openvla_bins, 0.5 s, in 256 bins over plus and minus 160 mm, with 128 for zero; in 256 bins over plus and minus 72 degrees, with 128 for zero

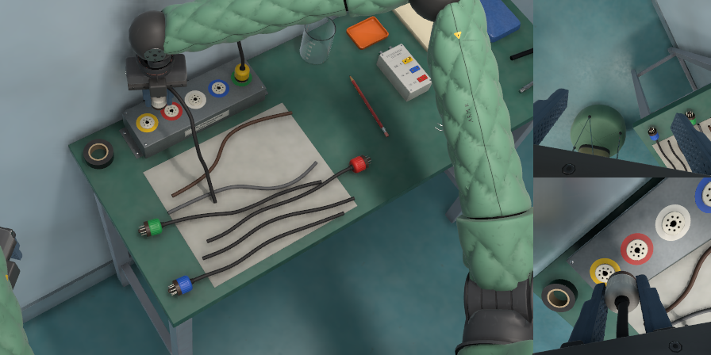R -217 -158 1508, -9 44 89, 99 -8 14, 30. L -398 168 1116, -8 44 89, 22 -87 45, 110. Camera 1424, 9 -44 -89

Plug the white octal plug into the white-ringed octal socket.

166 111 151 135 92 55 0 128 128 128 128 128 128 255
